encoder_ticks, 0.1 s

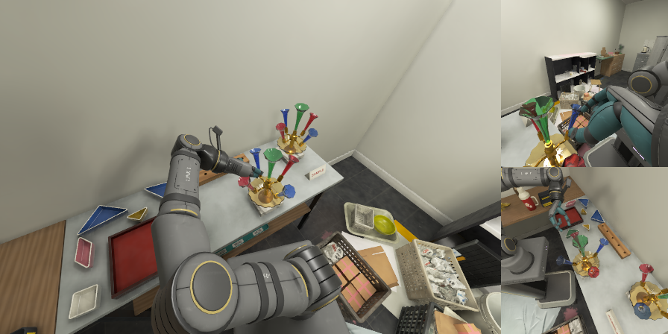R joints -102 52 -92 104 -3 92 156, 383 83 338, 42 -55 -72, -76 -65 6, 22, tips 13 15 104, 13 63 106, 5 36 62. Torso joints 580. Camera 35 184 769, 63 -16 -76, -21 -98 3
891,2635,1002,3235,2014,3094,3823,22,13,15,104,13,63,106,5,36,62,580

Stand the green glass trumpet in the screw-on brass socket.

done
